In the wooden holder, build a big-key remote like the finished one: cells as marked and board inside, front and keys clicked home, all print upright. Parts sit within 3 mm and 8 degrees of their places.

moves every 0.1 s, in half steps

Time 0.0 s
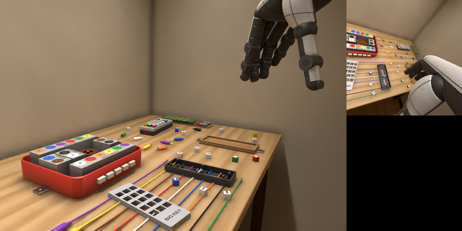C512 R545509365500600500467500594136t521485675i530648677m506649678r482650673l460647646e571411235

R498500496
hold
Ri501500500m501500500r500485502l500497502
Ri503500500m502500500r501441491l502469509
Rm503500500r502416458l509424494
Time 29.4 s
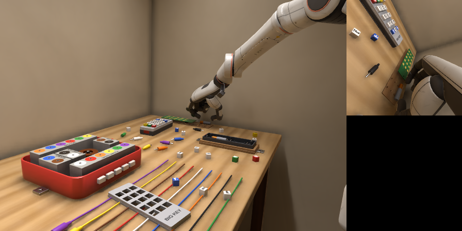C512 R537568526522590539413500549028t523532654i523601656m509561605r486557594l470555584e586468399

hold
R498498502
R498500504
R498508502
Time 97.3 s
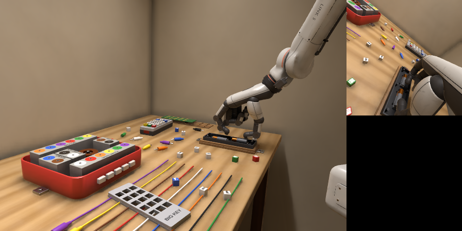C512 R552566456495600503413494549028t523532655i523600657m509563598r486557587l469556578e605423379

R470502518496500498500m500499507r500500503l501499506
R482506510m500498506r500500503
R496514500500500500500m500499504l501500503
R502522498r500500503
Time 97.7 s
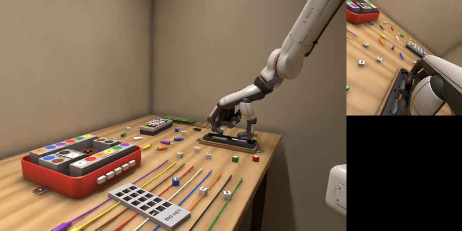C512 R548568458497600502413496549027t523532654i523601656m509562605r486557590l470555584e602425382

R502530498r500500503
R502526498r500500503
hold
Rt502499503
Ri500502502
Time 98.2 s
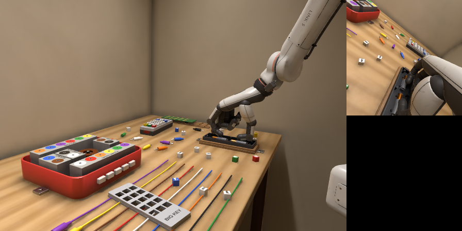C512 R548569458497600502413496549027t522533653i524600655m509562605r486557593l470555584e602426383

Rt502498504i499502502
hold
Rt502498504
Ri499502502
R502520494t502497505i499502503
Rt503497505
Ri499503503
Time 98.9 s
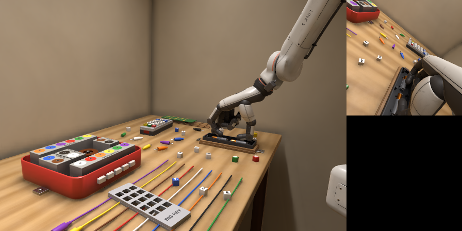C512 R548569458497600502413496549026t522533654i523600656m509562605r486557593l470555584e602426383

Rt503496504
R502514494
R502498494i499504502
R500484498t504496504
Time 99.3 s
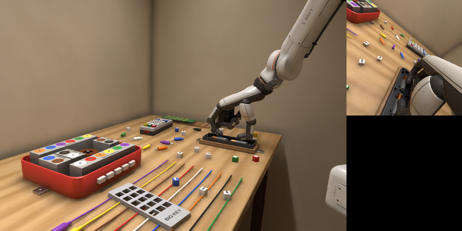C512 R548568458497600502413497549030t524531657i523603658m509562605r486557593l470555584e602426382

R498478506t503497502i500501500
R492470518500500498500t500501499i501498499
R486460528498500496500t498502497i501498498
R482456532498500496500t497502497
